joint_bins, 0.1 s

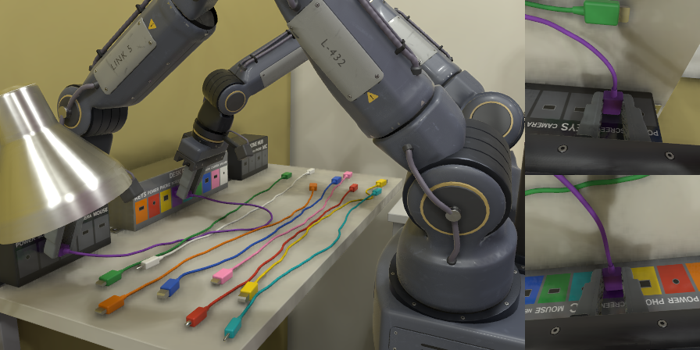R joints -10 51 19 86 -65 46 64, 594 -34 50, 43 -1 -90, 1 100 0, 20. L joints 5 37 -6 89 -23 31 5, 594 297 51, 39 0 -92, 0 100 0, 20. Torso joints 537. Base. Camera -3 818 345, 43 -87 -25, -89 -45 0

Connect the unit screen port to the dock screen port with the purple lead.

128 130 128 125 129 129 126 0 127 129 127 127 128 127 129 0 128 128 128 128
